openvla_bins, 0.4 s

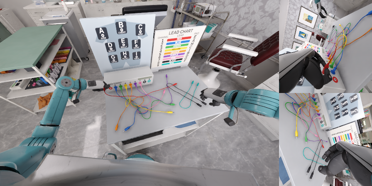R 366 43 499, 36 39 85, -51 -68 53, 24, tips 15 27 124, 21 66 125, 4 66 125. L -233 -28 632, 13 18 97, -94 33 7, 2, tips 18 -34 106, 18 -58 108, 7 -45 63. Base. Head 4 52. Camera 598, 0 -62 -79

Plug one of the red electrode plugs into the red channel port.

128 128 128 128 128 128 64 128 128 128 128 128 128 128 128 128 140 145 177 124 141 122 0 127 129 129 128 128 127 128 128 128 128 128 128 128 128
